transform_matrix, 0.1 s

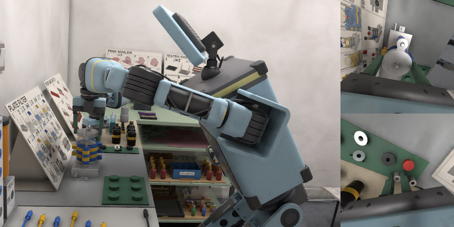R 543 -284 17, 1 0 -100, 79 61 0, 17. L 556 -21 149, 1 0 -100, -100 1 -1, 76. Base. Camera 467 1206 484, -16 -97 -20, -99 14 9
right matrix: -0.610 0.793 0.005 0.543 0.793 0.610 -0.005 -0.284 -0.007 0.002 -1.000 0.017; gripper: 0.017
left matrix: -0.006 -1.000 0.011 0.556 -1.000 0.006 -0.005 -0.021 0.004 -0.011 -1.000 0.149; gripper: 0.076
base: 0.000 0.000 0.000

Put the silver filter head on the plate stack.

right matrix: -0.610 0.793 0.001 0.545 0.793 0.610 -0.004 -0.284 -0.004 -0.002 -1.000 0.015; gripper: 0.009
left matrix: -0.007 -1.000 0.002 0.557 -1.000 0.007 -0.001 -0.022 0.001 -0.002 -1.000 0.125; gripper: 0.065
